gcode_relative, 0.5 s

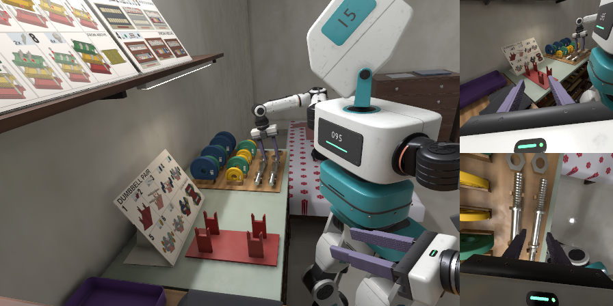R 136 -525 107, -17 10 -98, -84 51 20, 54. L 325 285 285, 36 -88 -30, -92 -38 0, 64. Base. Camera 638 640 695, -22 -89 -40, -96 28 -10

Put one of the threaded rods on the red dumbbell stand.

T1 G91 G1 X-10.0 Y9.9 Z-64.3 A-0.1 B-0.3 C0.5 S54.0
